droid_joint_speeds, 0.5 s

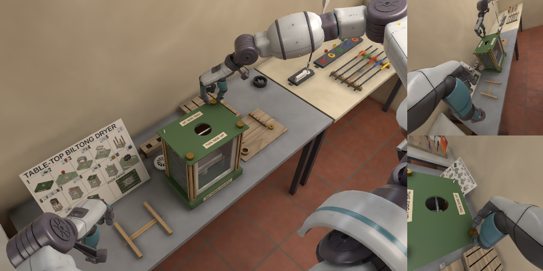R joints 107 41 -115 92 93 -35 6, 756 -115 300, -1 -1 -100, 71 71 -1, 8, tips 15 37 153, 29 74 155, 9 56 87. L joints 55 105 -50 114 122 -54 -41, 458 520 439, 0 0 -100, -70 71 0, 77, tips 21 -9 154, 30 -106 155, 6 -107 154. Torso joints 563. Base. Camera 11 572 1241, 50 -43 -75, -65 -76 0

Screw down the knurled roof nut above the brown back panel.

[0.00, 0.00, 0.00, 0.00, 0.00, 0.00, 0.00, 0.86, -0.005, -0.030, 0.004, -0.005, 0.030, 0.005, 0.000, 0.000, 0.000, 0.00, 0.00, 0.00, 0.00, 0.00, 0.00, 0.00, 0.36, 0.000, 0.000, 0.000, 0.000, 0.000, 0.000, 0.000, 0.000, 0.000, 0.000, 0.000, 0.000, 0.000]
